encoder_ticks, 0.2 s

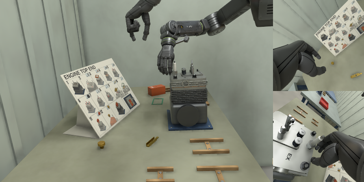R joints 55 30 -72 98 -98 62 142, 443 2 963, 0 0 -100, -9 100 0, 22, tips 13 22 104, 17 56 105, 4 56 105, -11 57 102, -23 58 92. L joints 87 78 -83 133 61 -73 59, 454 270 1136, 0 0 -100, -100 0 0, 14, tips 12 -21 104, 13 -59 106, 5 -37 62, -8 -33 56, -18 -33 50. Torso joints 836. Base. Camera 113 1000 1184, 43 -86 -27, -90 -43 -8
2670,2390,1230,3160,934,2756,3659,22,13,22,104,17,56,105,4,56,105,-11,57,102,-23,58,92,3038,2931,1104,3562,2739,1217,2724,14,12,-21,104,13,-59,106,5,-37,62,-8,-33,56,-18,-33,50,836,0,0,2048

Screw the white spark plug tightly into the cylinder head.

2671,2351,1216,3159,899,2750,3703,22,13,22,104,17,56,105,3,57,104,-11,57,102,-23,58,92,3038,2932,1104,3562,2739,1218,2723,14,12,-21,104,12,-59,105,5,-37,63,-8,-33,55,-18,-33,49,836,0,0,2048
